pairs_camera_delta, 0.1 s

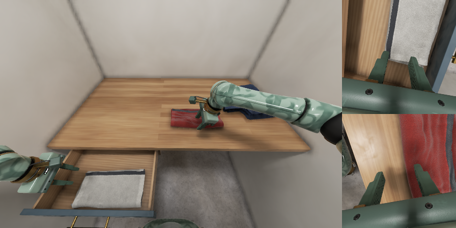R 136 40 560, -21 53 82, 0 -84 54, 54. L -387 240 444, 22 56 80, -1 82 -57, 36. Base. Head 0 46. Camera 1325, 0 -70 -72

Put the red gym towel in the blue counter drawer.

R: position x=+38 y=-12 z=+14 rotation rx=-0.4 ry=+0.0 rz=+0.0 | L: position x=+0 y=+0 z=+0 | base forward=+0 left=+0 turn_left=+0.0
